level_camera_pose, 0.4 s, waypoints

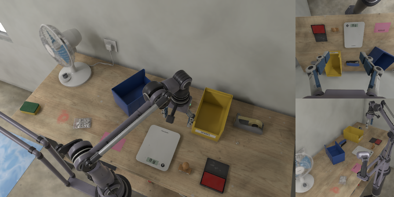R 90 813 491, 0 100 0, -90 0 45, 88. Camera 1156, -3 81 59, 100 3 0
R523703373500600500410500545088

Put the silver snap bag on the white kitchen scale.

R493719384500600500424500565088
